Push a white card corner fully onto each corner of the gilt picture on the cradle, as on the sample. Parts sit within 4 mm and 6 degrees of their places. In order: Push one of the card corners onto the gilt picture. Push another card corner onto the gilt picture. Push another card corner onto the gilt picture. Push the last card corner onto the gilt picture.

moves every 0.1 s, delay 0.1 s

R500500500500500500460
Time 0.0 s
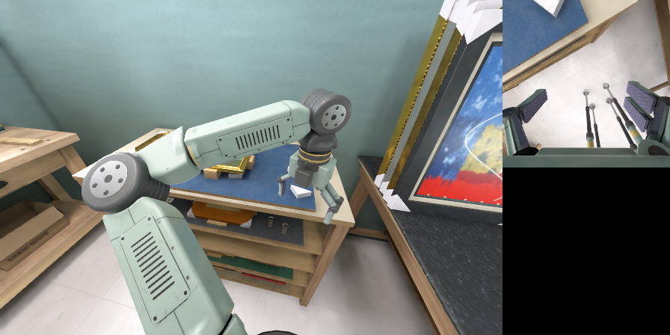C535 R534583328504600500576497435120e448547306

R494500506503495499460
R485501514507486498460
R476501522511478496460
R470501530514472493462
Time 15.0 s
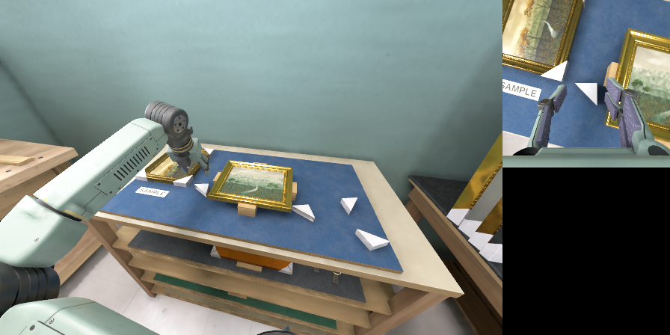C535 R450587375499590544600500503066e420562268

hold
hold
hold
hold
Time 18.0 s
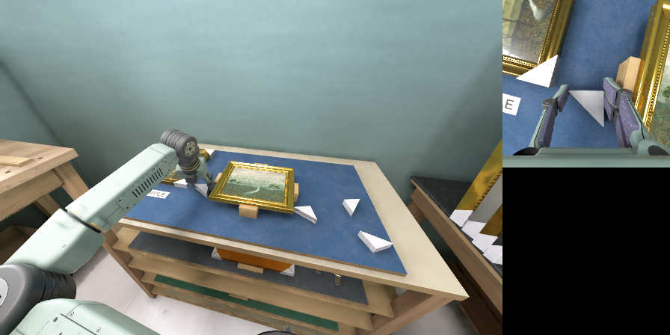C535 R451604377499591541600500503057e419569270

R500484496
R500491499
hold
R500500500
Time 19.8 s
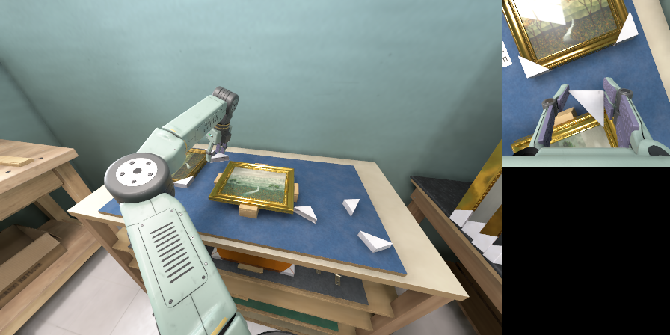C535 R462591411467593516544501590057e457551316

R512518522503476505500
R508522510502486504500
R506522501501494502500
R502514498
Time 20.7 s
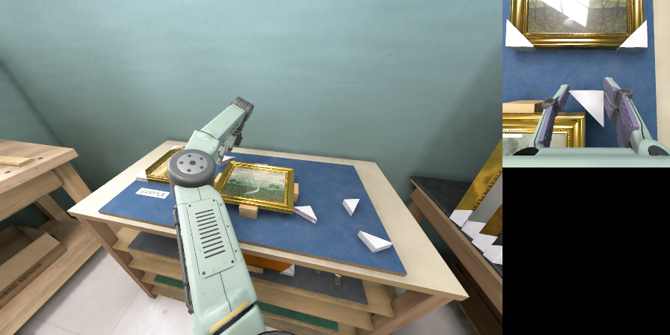C535 R467600415460591509522500598057e467556323

R504500493
R505500492
R507500490
R508500488
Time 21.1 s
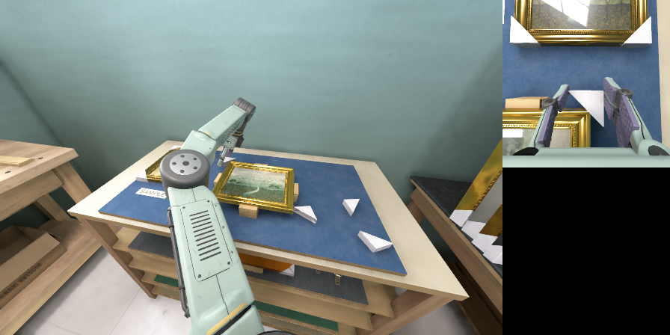C535 R469600412460591509522500598057e464555321

R507500489
R505500491
R503500495
R501500498
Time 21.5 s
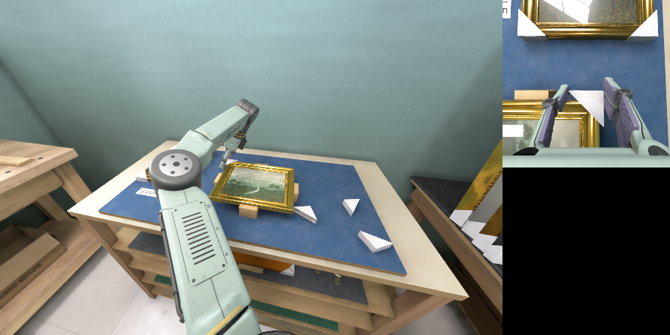C535 R471600408460591509522500598057e461554319

hold
hold
R500500500500500500506
hold
hold
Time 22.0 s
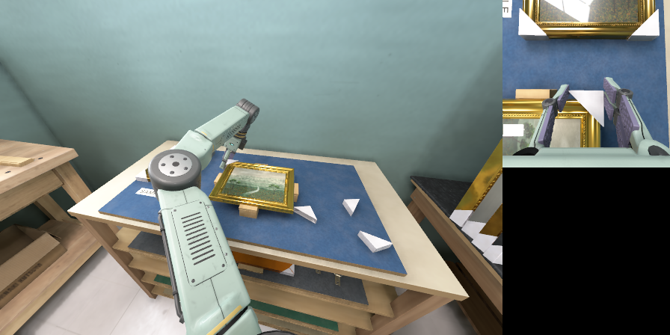C535 R471600408460591509522500598061e461554319

hold
R495500501
R486500503
R484502508
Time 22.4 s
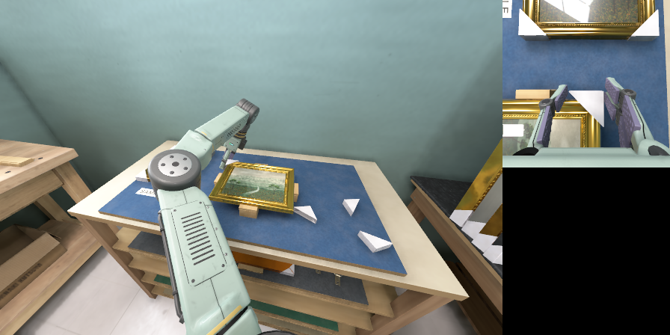C535 R470600408460591509522500598063e461554319

R493505514
R503505512500500501465
R507502505
R509499498
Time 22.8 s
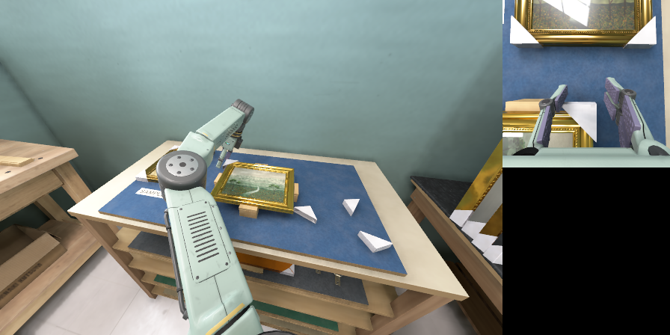C535 R467602413459591509521500598060e464556322

R512499495
R511500495
R507500495
R503500496
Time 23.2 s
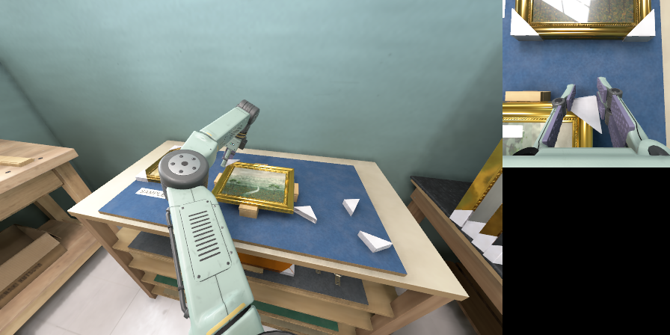C535 R472601411459591509522500598029e464555321

R502501497500500499497
R500500500499500499504
R497498505
R496498507
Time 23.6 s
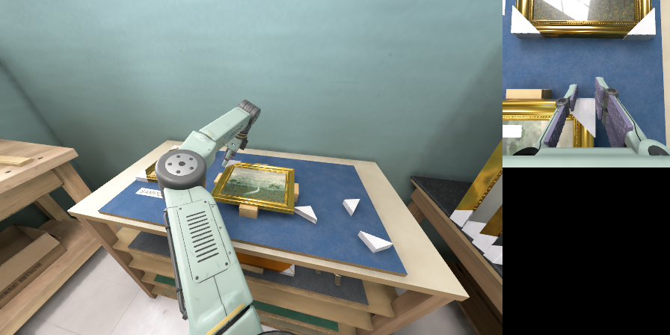C535 R472601411460591509522500598032e465555322

R497499505
hold
hold
hold
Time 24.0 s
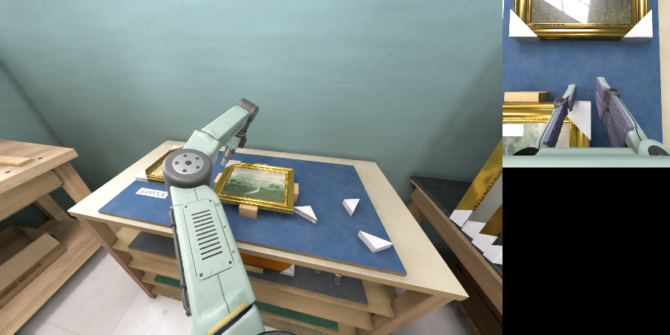C535 R471601413460591509522500598033e466555323

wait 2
R501485500502500499500
R505473498503500497540
R520476485507499492540e481490486
R535487471510498488540
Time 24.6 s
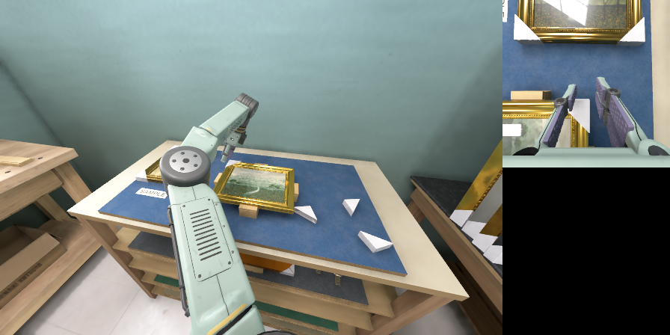C535 R473594412463592512521496598034e462552319

R541494463512498486540
R544497461511498485500
R544499461509497484500
R545500461507497484500
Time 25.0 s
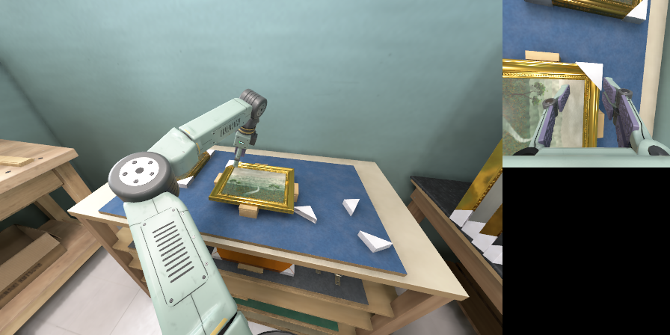C535 R491591396481594528516475596065e447551308

R545500460505497484500
R544501461502497484500
R544502460498497484500
R544503460495497484500e495515501
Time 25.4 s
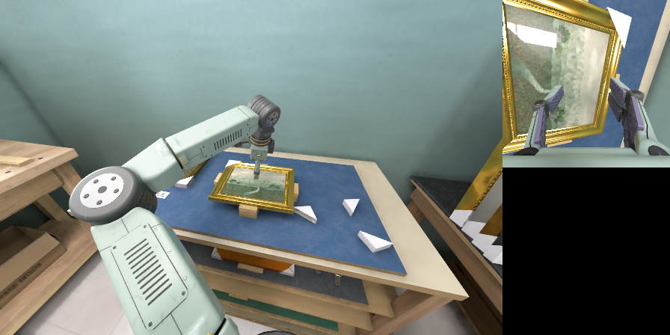C535 R510590379501594534504466594076e440554303

R544504460492497484500
R545504459489498485500
R544504460487498486500
R545505459486498485500
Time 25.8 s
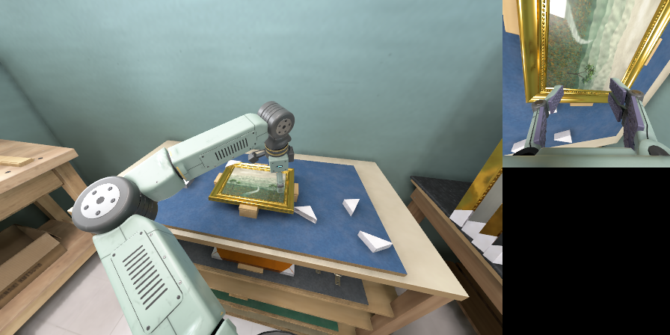C535 R528592362520595523494477597076e441560305

R543505461486498486500
R539507465487498487500
R527512478491499492500e504517509
R515516490495500496500e501517506
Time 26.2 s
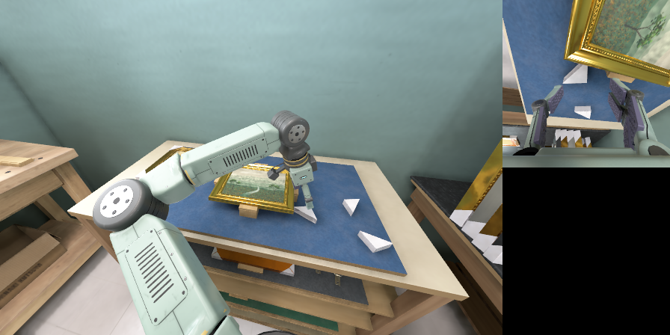C535 R545594346537592507489497599076e443566309

R507512496
hold
hold
hold
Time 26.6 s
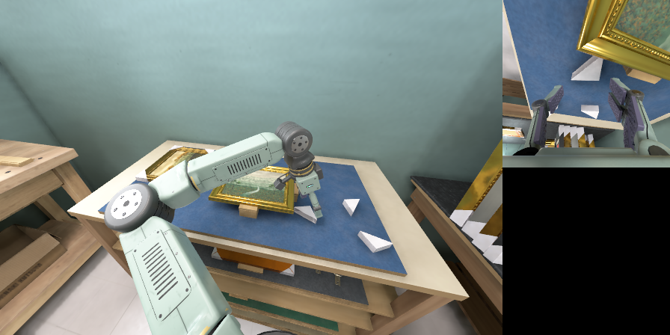C535 R548598345539592504489500599076e443568310

R503512500500501500500
R505523500500503500500
R506526500
R504521500
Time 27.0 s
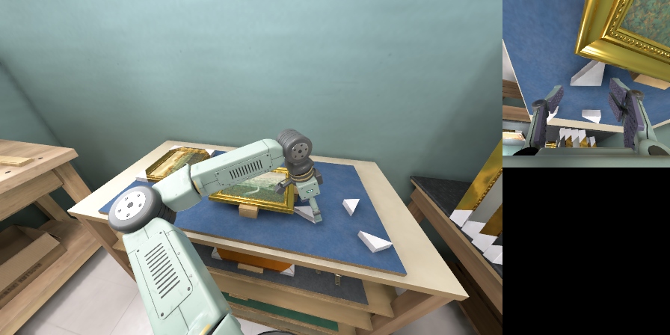C535 R549606344540592503492500600076e443572311

R502511500
R501504500
hold
R500500500500500500480
